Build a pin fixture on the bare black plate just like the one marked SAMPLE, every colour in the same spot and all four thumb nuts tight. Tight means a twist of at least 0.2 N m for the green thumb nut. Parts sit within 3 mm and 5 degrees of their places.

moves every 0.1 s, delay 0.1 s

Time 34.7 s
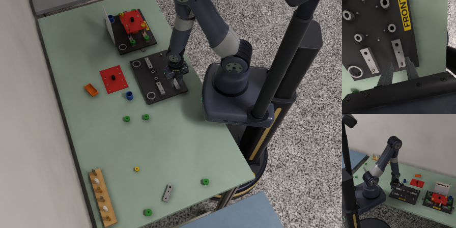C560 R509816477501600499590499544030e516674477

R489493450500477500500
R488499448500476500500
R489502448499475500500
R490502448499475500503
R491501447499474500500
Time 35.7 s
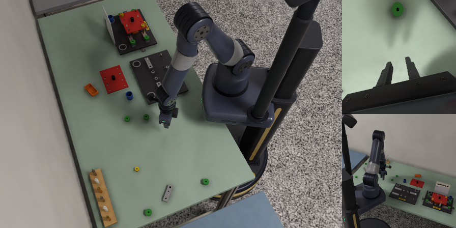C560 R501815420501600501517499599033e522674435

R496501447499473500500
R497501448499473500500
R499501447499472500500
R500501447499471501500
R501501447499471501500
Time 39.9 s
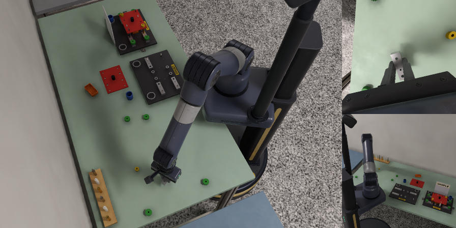C560 R501819363501600499417501555019e528692403

R499497555501521500500
R499497556500521500500
R499497555500521500500
R499497555501521500500
R499496555501521500500
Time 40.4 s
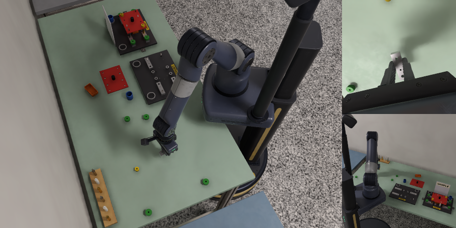C560 R499818393500600499445501584019e524682417

R499496556500521500500
R499497555500521500500
R499497554501521500500
R499497555501521500500
R499497555500520500500
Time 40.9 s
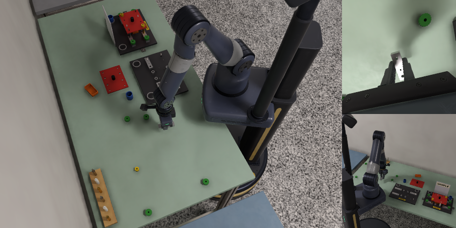C560 R497816426500600499487501599019e519675438

R499497555500520500500
R498497556501521500500
R498497556501521500500
R499496555501521500500
R499496555501521500500
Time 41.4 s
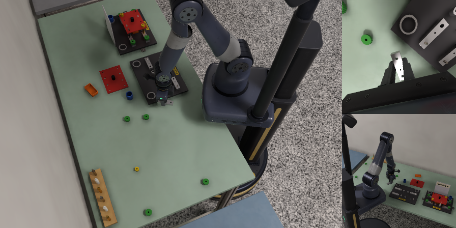C560 R496814453500600499523501597019e516673455

R499497555501521500500
R498497556501521500500
R498497556501521500500
R498496555501520500500
R498496555501520500500
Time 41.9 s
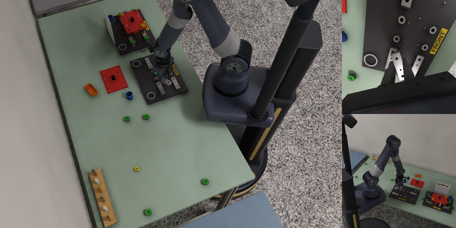C560 R495813483500600499559501581019e518672476

R498497556501521500500
R498497555501521500500
R498498554500521500500
R498500552500520499500
R499508542501515499500
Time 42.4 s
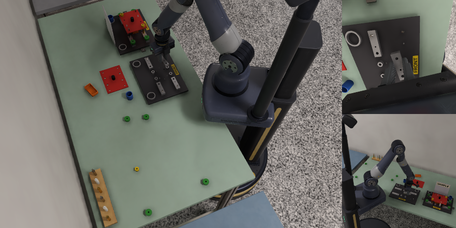C560 R493812512499600499586501551019e523675493

R499515529501511500500
R499512515
hold
hold
hold
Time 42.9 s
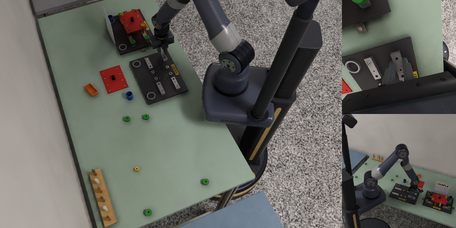C560 R492816523500600500592500539019e521680502

hold
hold
R501499499
hold
R500500499
R500500499
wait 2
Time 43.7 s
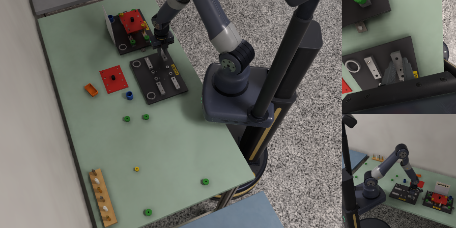C560 R492816522500600500592500539019e521680501

R500501500500501500500
R500502499
R500505499
R500506499
R500504500
hold
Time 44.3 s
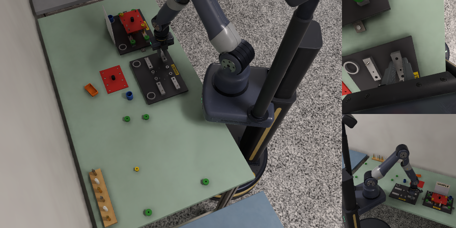C560 R492818522500600500592500539019e520681502

hold
R501504500
R501508500
R501509500
R500509500
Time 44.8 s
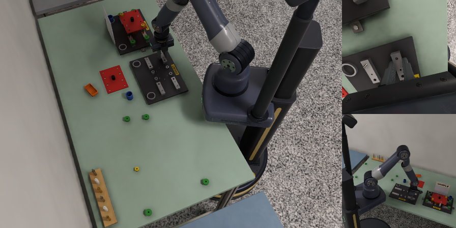C560 R492822522500600500592500539019e518684503

R500508499
R501505499
R501501500
R501500500500500500511
hold
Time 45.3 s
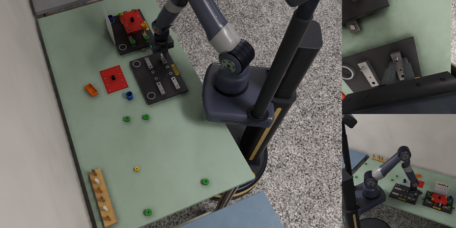C560 R492824522500600500592500539023e517685504

hold
hold
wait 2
R500486496500498500500
R498473489500494500500
R495476473500483500500
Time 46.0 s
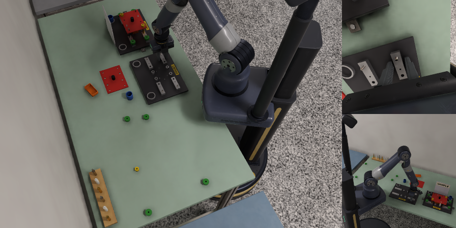C560 R492822522500600500592500540030e518684503

R491486457500473500503
R489495450500468500500
R489499449500467500503
R489501449500467500500
R490501448500468500500
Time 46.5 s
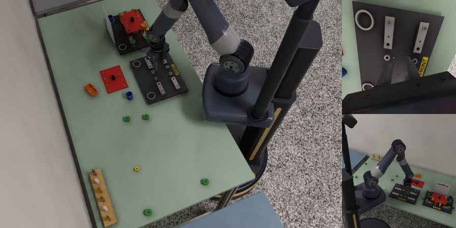C560 R488814500500600500563500578034e517677487

R489501448500467500500
R489501448499467500503
R489502448499467500500
R489502448499467500500
R489501449499467500500
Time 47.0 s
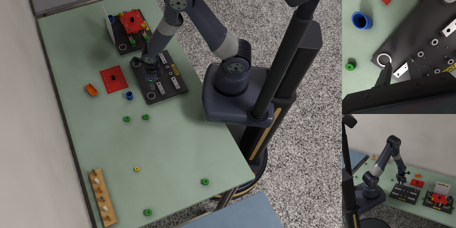C560 R482815471500600501505499600037e512677469

R489501450500467500503
R489501449500467501500
R490503451499469500500
R492508460499475500500
R493512472499482500500
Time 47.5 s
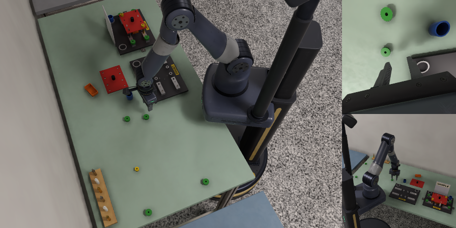C560 R477817441500600501442500581040e509680448

R497509486499490500500
R500503496
hold
hold
R500499501
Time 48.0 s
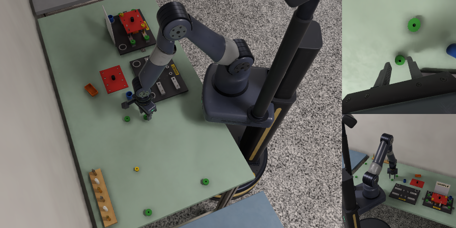C560 R475820435500600500432500573040e507683445

hold
R500499502
hold
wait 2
R502507501
R502514502500500499493
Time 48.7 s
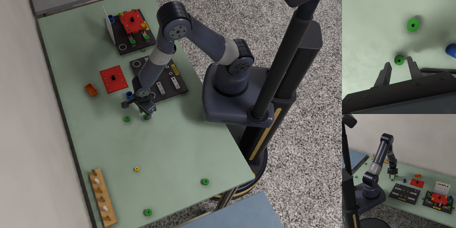C560 R475820436500600500432500574040e507683446

R502516502
R501512501
R501506501
hold
hold
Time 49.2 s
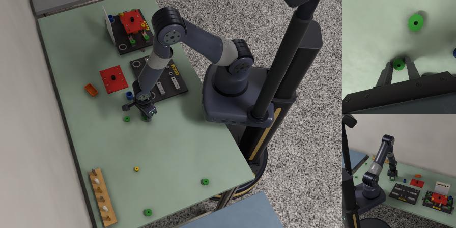C560 R476827436501600500432501574033e503688445

R501499500500500500486
hold
hold
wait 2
R501500501500500501494
hold
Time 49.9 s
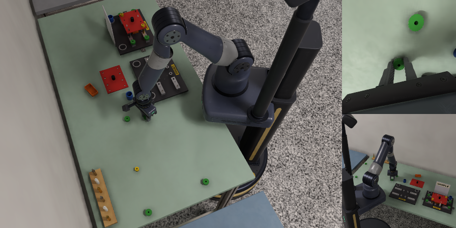C560 R476827436501600500432501574025e503687445

hold
hold
hold
R504489506500489500500
R508479513500477500500
R511479519500467500500
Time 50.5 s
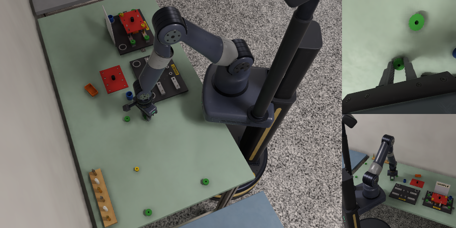C560 R476825437500600500428500569025e504686446

R513485522500461500500
R514489524501458500500
R514492524501457500500
R514493524501456500500
R514493523501457500500
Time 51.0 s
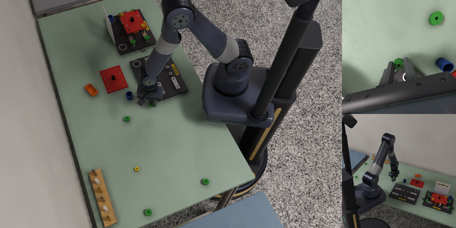C560 R483817449501600500400501503025e511678454

R514493523501457501500
R514494523500457500500
R514494524500457500500
R514496523501457500500
R513501521501460500500
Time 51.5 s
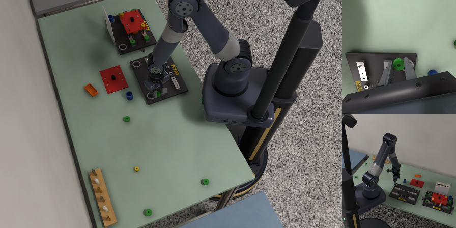C560 R490814462500600500429500429025e515674463

R511506518500467500500
R507505511500481500500
hold
hold
hold
